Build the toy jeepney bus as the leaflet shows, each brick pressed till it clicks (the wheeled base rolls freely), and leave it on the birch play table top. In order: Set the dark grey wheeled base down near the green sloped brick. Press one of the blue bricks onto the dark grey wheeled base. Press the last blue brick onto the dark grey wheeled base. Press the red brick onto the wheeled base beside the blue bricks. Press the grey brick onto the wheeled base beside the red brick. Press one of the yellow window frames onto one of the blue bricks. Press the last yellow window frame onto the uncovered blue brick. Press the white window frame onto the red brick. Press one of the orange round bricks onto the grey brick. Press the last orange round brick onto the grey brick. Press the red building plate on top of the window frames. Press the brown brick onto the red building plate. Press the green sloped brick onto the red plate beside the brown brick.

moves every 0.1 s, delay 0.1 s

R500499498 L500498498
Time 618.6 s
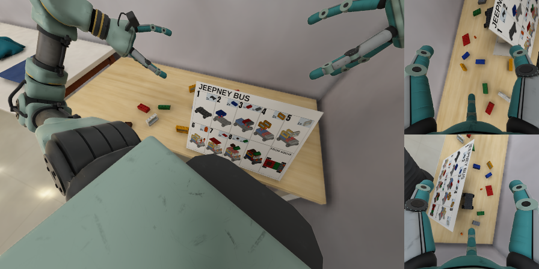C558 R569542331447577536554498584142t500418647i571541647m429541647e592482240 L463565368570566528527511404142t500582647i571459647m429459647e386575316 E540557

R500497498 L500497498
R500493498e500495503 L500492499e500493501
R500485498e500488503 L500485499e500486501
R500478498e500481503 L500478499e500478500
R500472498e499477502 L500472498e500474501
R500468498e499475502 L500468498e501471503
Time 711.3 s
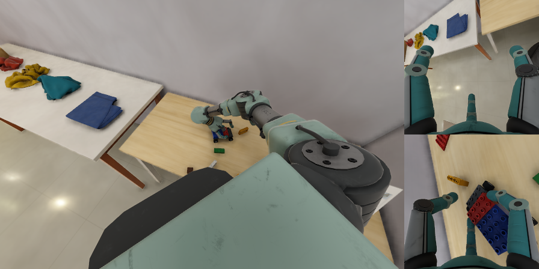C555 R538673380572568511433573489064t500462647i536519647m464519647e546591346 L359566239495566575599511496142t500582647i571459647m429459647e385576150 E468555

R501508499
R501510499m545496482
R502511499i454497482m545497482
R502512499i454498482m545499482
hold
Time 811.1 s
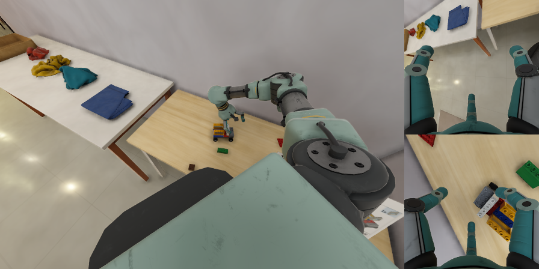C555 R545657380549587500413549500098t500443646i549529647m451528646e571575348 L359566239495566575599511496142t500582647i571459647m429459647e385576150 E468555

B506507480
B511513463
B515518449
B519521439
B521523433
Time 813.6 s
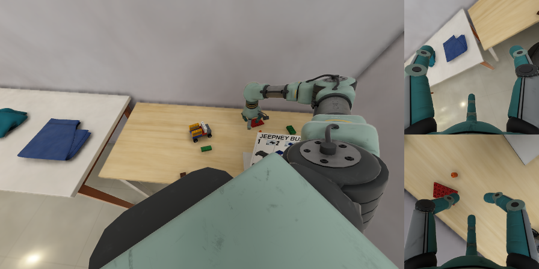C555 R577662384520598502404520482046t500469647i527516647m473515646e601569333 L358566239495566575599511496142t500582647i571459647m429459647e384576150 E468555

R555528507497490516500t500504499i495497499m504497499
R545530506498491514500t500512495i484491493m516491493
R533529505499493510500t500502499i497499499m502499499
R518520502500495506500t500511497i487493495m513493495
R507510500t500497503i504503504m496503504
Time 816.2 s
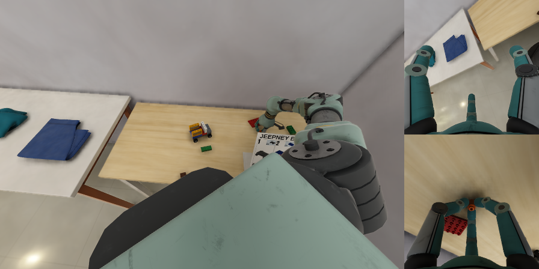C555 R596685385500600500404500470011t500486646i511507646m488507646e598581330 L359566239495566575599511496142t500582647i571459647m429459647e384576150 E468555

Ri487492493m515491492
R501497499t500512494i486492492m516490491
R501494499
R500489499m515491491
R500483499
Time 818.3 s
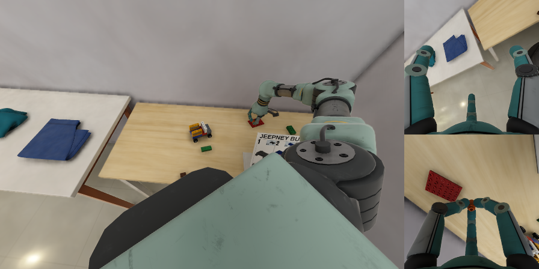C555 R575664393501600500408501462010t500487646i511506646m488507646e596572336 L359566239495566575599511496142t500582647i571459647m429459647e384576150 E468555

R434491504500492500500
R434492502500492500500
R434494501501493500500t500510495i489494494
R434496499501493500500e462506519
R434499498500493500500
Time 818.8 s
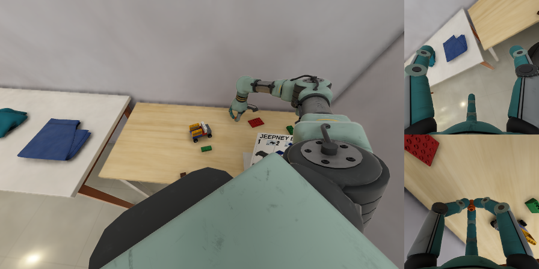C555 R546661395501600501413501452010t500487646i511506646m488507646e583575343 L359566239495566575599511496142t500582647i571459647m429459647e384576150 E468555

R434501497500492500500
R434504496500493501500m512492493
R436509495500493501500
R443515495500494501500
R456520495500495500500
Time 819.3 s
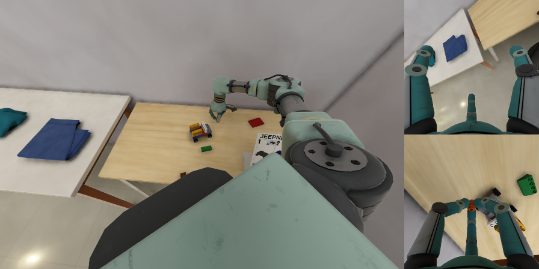C555 R517663393501600500418501442010t500487646i511506646m488507646e563580349 L359566239495566575599511496142t500582647i571459647m429459647e385576150 E468555

R473519496500496500500
R488512498
R497505499
hold
hold
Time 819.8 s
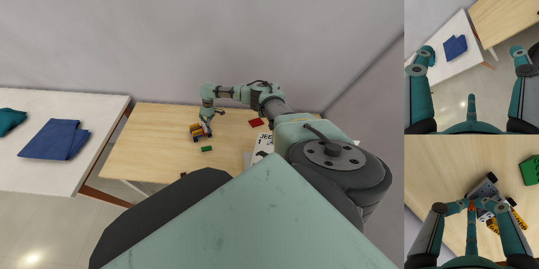C555 R508670392501600500421501439010t500487646i511506646m488507646e556584348 L359566238495566575599511496142t500582647i571459647m429459647e385576150 E468555

hold
R502500499501500500500
R502501499502500501500
R503501499
R502501499
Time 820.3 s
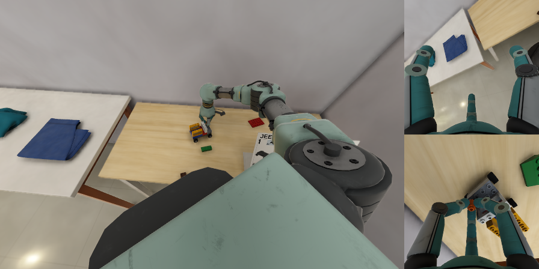C555 R508670392500600502421501439010t500487646i511506646m488507646e557584348 L359566238495566575599511496142t500582647i571459647m429459647e385576150 E468555

R502501499
R501502499
R501502500
hold
hold
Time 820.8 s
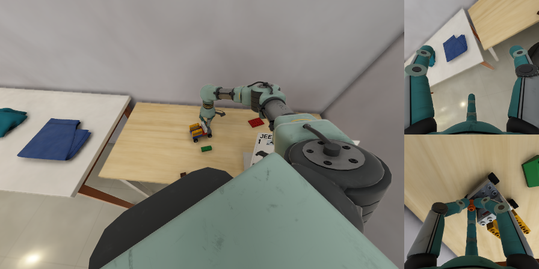C555 R508671392500600502421501439010t500487646i511506646m488507646e557584348 L359566239495566575599511496142t500582647i571459647m429459647e385576150 E468555

hold
hold
R501500499
R501501499
R501502499
R501503499m513491492
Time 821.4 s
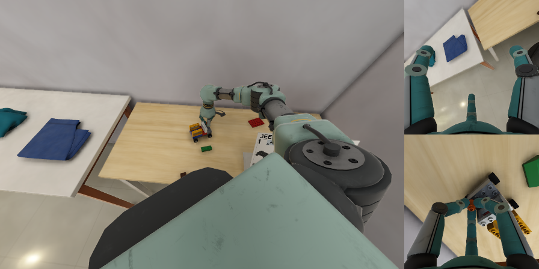C555 R508672392500600502421501439010t500487646i511506646m488507646e557585348 L359566239495566575599511496142t500582647i571459647m429459647e385576150 E468555

Rt500512494i487493493m514490491
Rt500513493i485492491m516489489
Rt500514493i484491491m517488489
hold
Rt500515492i484491490m517488488
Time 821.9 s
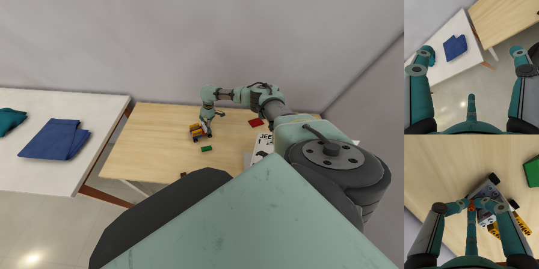C555 R508672393500600502421501439010t500487646i511506646m488506646e556585348 L359566239495566575599511496142t500582647i571459647m429459647e385576150 E468555

hold
R502503499
R502504499
R501505499
R501505499m518489488
Rm518488488
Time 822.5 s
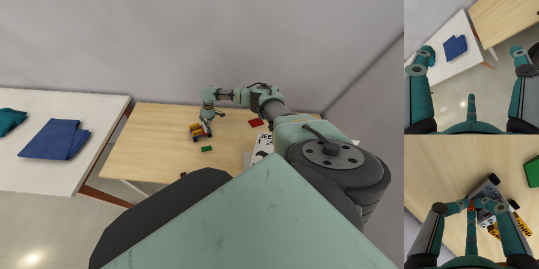C555 R508673393500600502421501439009t500487646i511506645m488506646e556585348 L359566239495566575599511496142t500582647i571459647m429459647e385576150 E468555

Ri484491490
Rt500516491
hold
R502503500
R502501500i483490490m519488487
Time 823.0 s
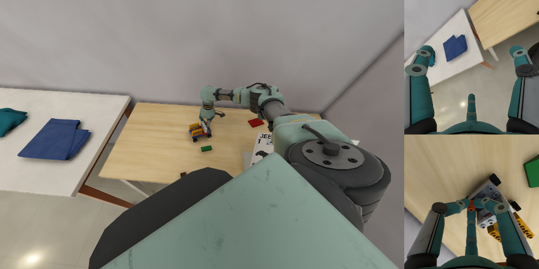C555 R508673393500600502421501439009t500487646i511506645m488506646e556585348 L359566239495566575599511496142t500582647i571459647m429459647e385576150 E468555

R502500500t500517491i482490489m520487487
R502499499t500513493i486492492m515490490
Rt500504498i495497497m505496497
R501499499t500499500i501500500m499500500
Rt500498500i502501500m499501500
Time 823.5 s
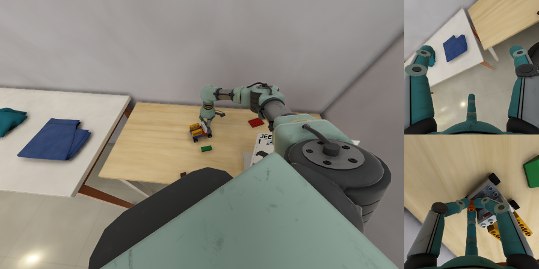C555 R508672392500600502421501439013t500485646i512507645m487507646e556585348 L359566239495566575599511496142t500582647i571459647m429459647e385576150 E468555

Rt500497500i503502500m498501500
Rt500496500i504502500m497502500
Rt500494500i506504501m495503500
Ri507504501
Ri508505502
Ri507504502
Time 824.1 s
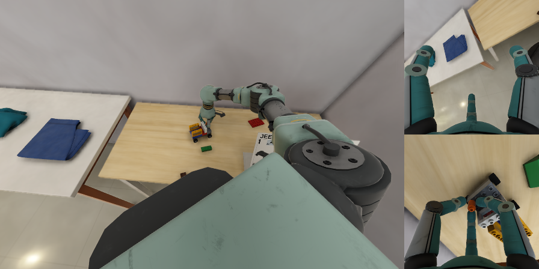C555 R508672392500600502421501439025t500479646i517510645m482510646e556585348 L359566239495566575599511496142t500582647i571459647m429459647e385576150 E468555

R502498499i506504502
R502494499
R501488500i499499500
R501481500i498498500
R501477500i497498500
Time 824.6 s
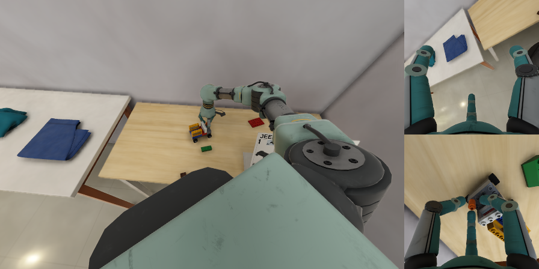C555 R508668392500600502421501439029t500479646i521512647m481510646e558583348 L359566238495566575599511496142t500582647i571459647m429459647e385576150 E468555

R501476499
R501478499
R501485499
hold
hold
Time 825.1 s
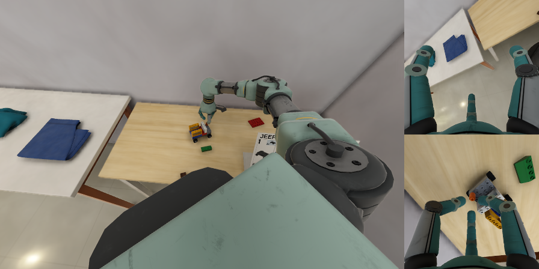C555 R508662392500600502421501439028t500479646i520511647m481510646e560579349 L359566239495566575599511496142t500582647i571459647m429459647e385576150 E468555

hold
R501491500
R501484500
R501478500
R501479499e503487503
R502485499
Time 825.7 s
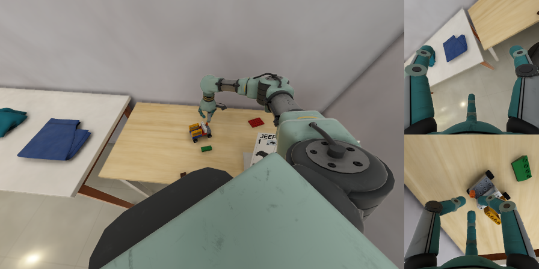C555 R508656392500600502421501439028t500479646i520511647m481510646e562576350 L359566238495566575599511496142t500582647i571459647m429459647e385576150 E468555

hold
R501497500
hold
hold
B499499499
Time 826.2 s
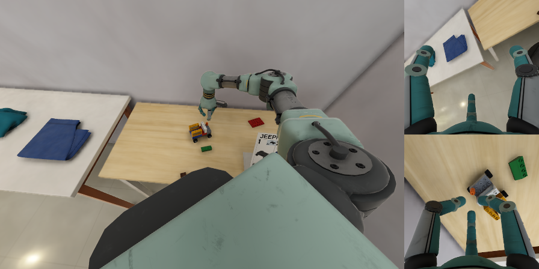C555 R508654392500600502421501439028t500479646i520511647m481510646e562575350 L359566239495566575599511496142t500582647i571459647m429459647e385576150 E468555

B494492494
B485481484
B476469474
B470461468
B469459467
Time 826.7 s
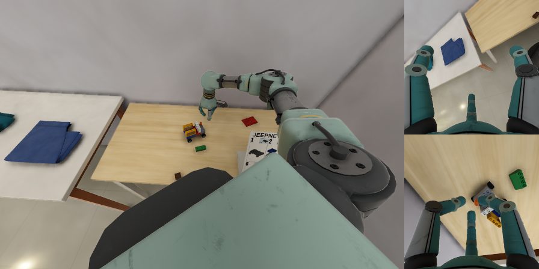C555 R510654392501600502421502439028t500479646i520511647m481510646e566574350 L361566238495566575599511496142t500582647i571459647m429459647e387576150 E468555

B472463470
B479473477
B489487488
B496492493
B495484488
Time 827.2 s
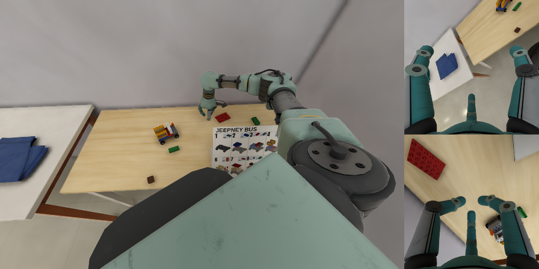C555 R505654392499600502421501439028t500479646i520511647m481510646e558575351 L357565238494566575599512496142t500582647i571459647m429459647e381576150 E468555

B489469477
B484457469
B481451465
R512500500 B482454467
B486464474
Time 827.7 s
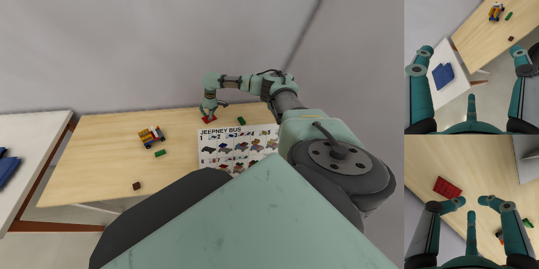C556 R510655392500600502421501439028t500479646i519511647m481510646e567575349 L361565239495566575599512496142t500582647i571459647m429459647e386576151 E468555

B492479485
hold
hold
hold
hold
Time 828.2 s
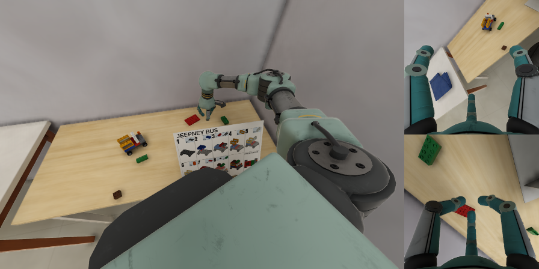C555 R507654392501600502421502438028t500479646i519511647m481510646e562575351 L357567238496566575599510497142t500582647i571459647m429459647e386576150 E468555

hold
hold
hold
hold
hold
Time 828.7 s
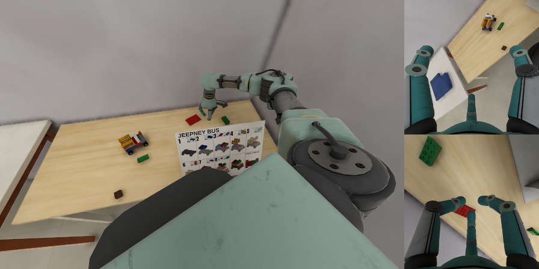C556 R508654392500600502421501439028t500479646i519511647m481510646e561575350 L359565238495566575599512496142t500582647i571459647m429459647e384576149 E468555

hold
hold
hold
E501501
E516501
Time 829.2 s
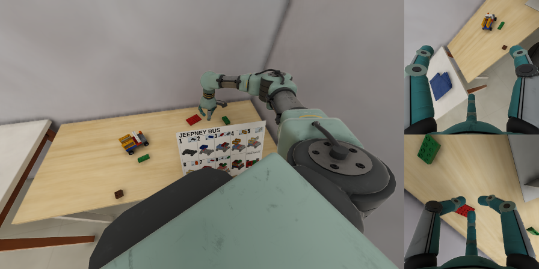C555 R508654392500600502421501439028t500479646i519511647m481510646e562575350 L359566239495566575599511496142t500582647i571459647m429459647e385576150 E468555

E543501
E571501
E583502
R500499499 E571502
hold
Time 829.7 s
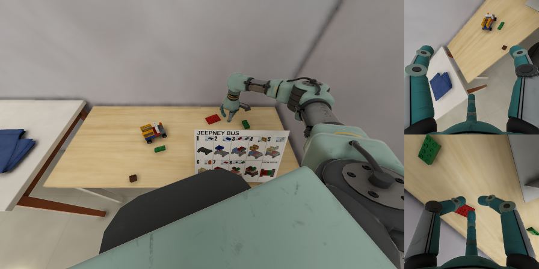C556 R553654384501600502407501463028t500479646i519511647m481510646e593574328 L366566278516566573594511469142t500582647i571459647m429459647e366576185 E484555

hold
hold
hold
hold
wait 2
R511493494500502500500
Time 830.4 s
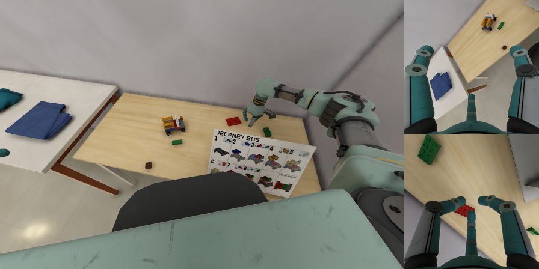C556 R568654377501600502404501473028t500479646i519511647m481510646e602574318 L372566292524566571590511459142t500582647i571459647m429459647e362576200 E490556

R523488489500504500500
R539490482500508500500
R549496476500510501500
R555503473500512501500
R556507472500512501500
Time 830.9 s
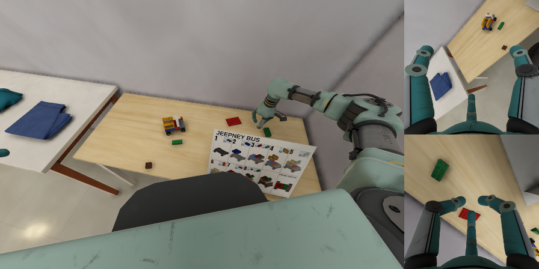C556 R587652369501600502401501486028t500479646i519511647m481510646e615571309 L372566292524566571590511459142t500582647i571459647m429459647e362576200 E490556

R556510473499513500500
R556512473499513500500
R556513473499513500500
R556513473500512500500
R555514473500512500500
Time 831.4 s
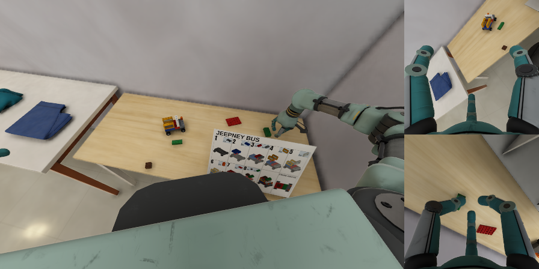C556 R609657358501600501400501504028t500479646i519511647m481510646e626570296 L372566292524566571590511459142t500582647i571459647m429459647e362575200 E490556

R555515473500512500500
R554517473500513501500
R554519474500512500500
R553521474500512500500
R551523475500512500500
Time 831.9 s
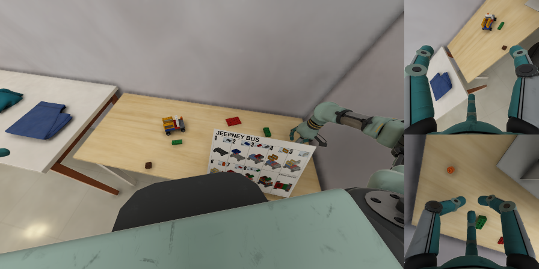C556 R632666347500600500402500522028t500479646i519511647m481510646e631570287 L372566292524566571590511459142t500582647i571459647m429459647e362575200 E490556

R542525479500510500500
R532525484500508500500
R517518491
R508508495
hold
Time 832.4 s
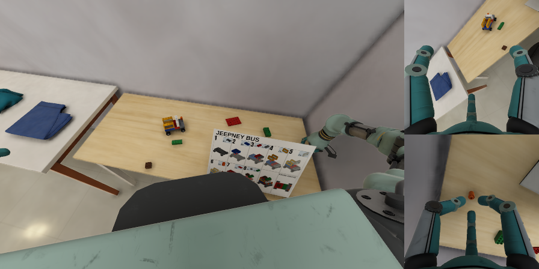C556 R645675341500600500405500533028t500479646i519511647m481510646e630575285 L372566292524566571590511459142t500582647i571459647m429459647e362575200 E490556

hold
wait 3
R499499500
hold
hold
hold
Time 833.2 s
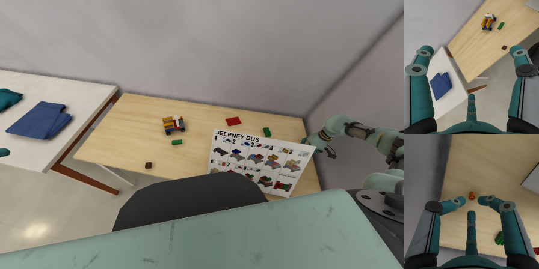C556 R645675341500600500405500533028t500479646i519511647m481510646e630575286 L372566292524566571590511459142t500582647i571459647m429459647e362575200 E490556

R499508498
R499518497e492510508
R499523497
R499521499
R500514499
R499508499
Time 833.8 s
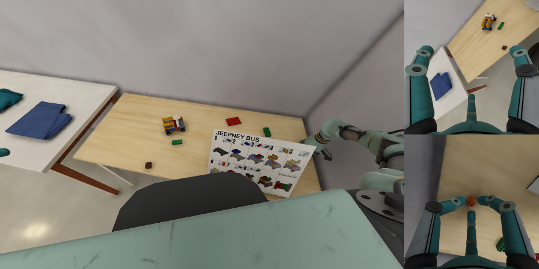C556 R645684341500600500405500533028t500479646i519511647m481510646e627581288 L372566292524566571590511459142t500582647i571459647m429459647e362575200 E490556

hold
hold
R500499499
Rt500507501i495497500m507497501
Rt500509501m508496501
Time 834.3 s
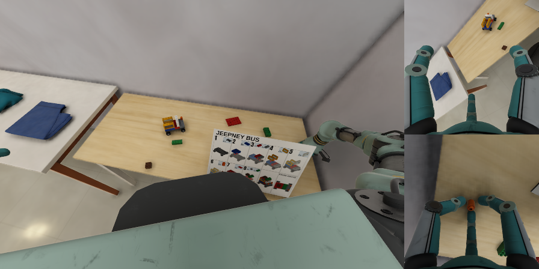C556 R645684341500600500405500533026t500480646i519511647m482510647e627581289 L372566292524566571590511459142t500582647i571459647m429459647e362575200 E490556

Rt500504500i495497500m504498500
Rt500504499i495497499m504498499
Rt500504498i495497498m506496497
Rt500510496i490494494m511493494
Rt500510496i489494494m513492493
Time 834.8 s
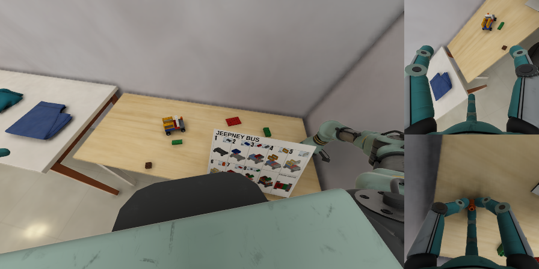C556 R645684341500600500405500533012t500487646i512507646m488507647e626581289 L372566292524566571590511459142t500582647i571459647m429459647e362575200 E490556

Rt500511495i489494493m513491492
R500497499t500511494i488493493m515490491
R500494499t500510495m514491492
R500489499i489494494m513491492
R500483499
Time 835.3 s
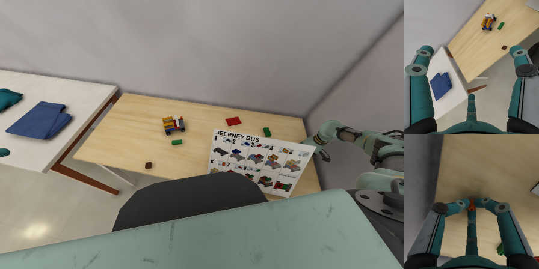C556 R645683341500600500405500533010t500487646i512507645m489507646e627580288 L372566292524566571590511459142t500582647i571459647m429459647e362575200 E490556

R500478499i490495494
R500475499
R500479499m512491493
R500486499
hold
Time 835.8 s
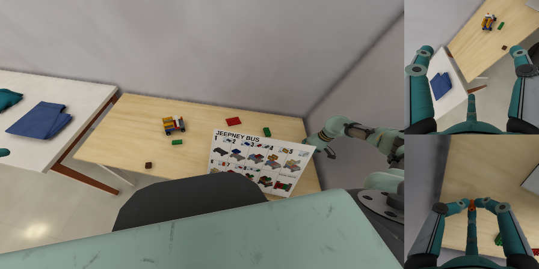C556 R645674341500600500405500533010t500488646i512507645m489507646e631574286 L372566292524566571590511459142t500582647i571459647m429459647e362575200 E490556

hold
hold
R500492500
R500484499
R500478499
R500478499
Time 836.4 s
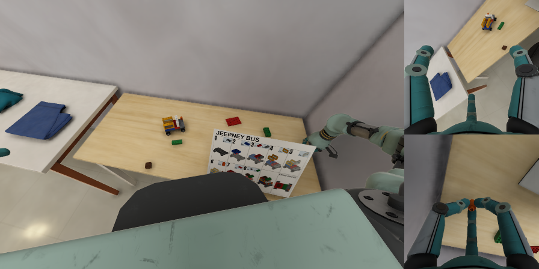C556 R645671341500600500405500533010t500488646i512507645m489507646e632571284 L372566292524566571590511459142t500582647i571459647m429459647e362575200 E490556

R499485499
R500492499
hold
hold
hold
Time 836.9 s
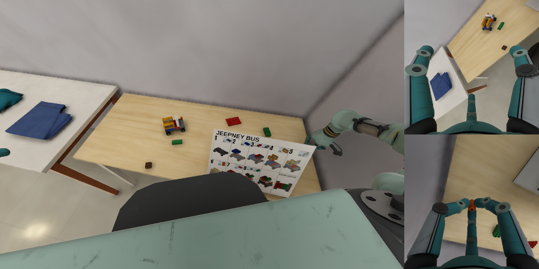C556 R645667341500600500405500533010t500488646i512507645m489507646e633569283 L372566292524566571590511459142t500582647i571459647m429459647e362575200 E490556

Ri490495495m513490492 B500500501
B500500509
B500500524
B500500541
B501500554
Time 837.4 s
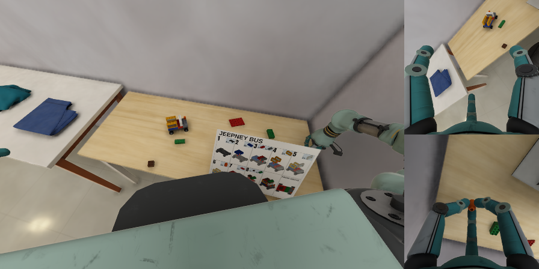C556 R645667341500600500405500533010t500488646i512507645m489507646e634569280 L372565292524566571590512459142t500582647i571459647m429459647e361575203 E490556

B501500563
B501500568
B500500567
B500500561
B501500551
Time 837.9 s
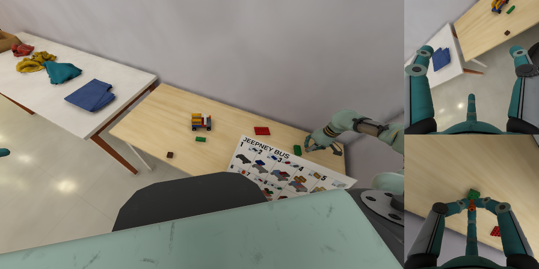C556 R645667341500600500405500533010t500488646i512507645m489507646e634569283 L372566292524566571590511459142t500582647i571459647m429459647e362575200 E490556

B501500537
B500500520
B500499510
B501498516
B502498532
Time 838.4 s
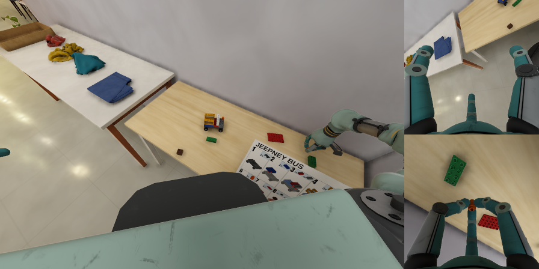C556 R645667341500600500405500533010t500488646i512507645m489507646e634569281 L372566292524566571590512459142t500582647i571459647m429459647e361575202 E490556

B503497548
B504495559
B505495566
B505495567
B504495563
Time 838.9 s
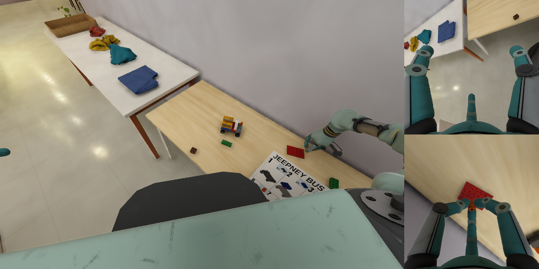C556 R645667341500600500405500533010t500488646i512507645m489507646e633569283 L372566292524566571590511459142t500582647i571459647m429459647e362575200 E490556

Ri490496496 B504496555
B503497542
B502498526
hold
Ri491496495m512491492
